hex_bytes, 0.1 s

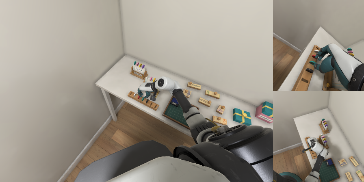R 46 692 464, -6 100 4, -85 -7 52, 16, tips 15 31 124, 24 62 125, 6 62 125, -10 40 66, -22 39 59. Head -22 54. Camera 756, 0 81 59, 100 0 0

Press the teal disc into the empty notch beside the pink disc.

8017EB871800800800D4F800800800800800800800800800800800800800800800800800
